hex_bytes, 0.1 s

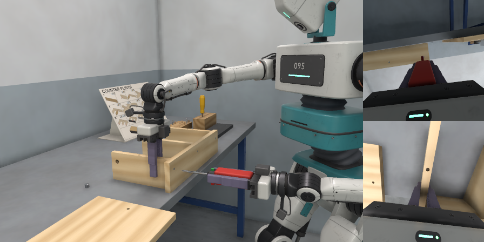R -95 369 919, -2 100 0, 44 1 90, 18. L 88 351 833, -91 2 42, -42 0 -91, 42. Base. Camera 420, -1 21 98, 100 3 0

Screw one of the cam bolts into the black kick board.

7FE8047CD7F67FC7F8A867B382E8287C78A07C5C06800800800
